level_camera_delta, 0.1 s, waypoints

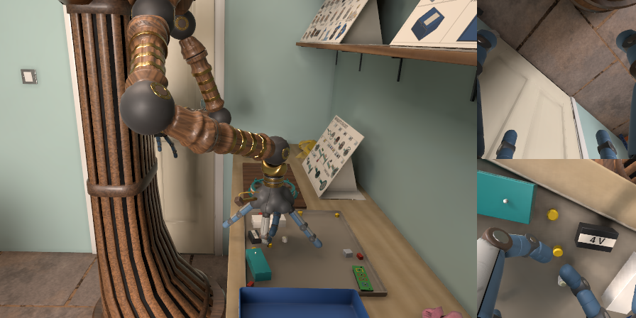R 110 578 983, 0 100 0, 36 0 93, 20, tips 0 -20 163, 146 0 157, 0 20 163, -145 0 159. L -441 610 1896, 0 100 0, -1 0 -100, 195, tips 0 110 179, 110 0 179, 0 -110 179, -110 0 179. Base. Camera 611, 1 31 95, 100 -2 0

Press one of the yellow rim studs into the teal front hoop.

R500518502500500500501i500500500m500500499r498500497 L500500500500500500500 B500500500
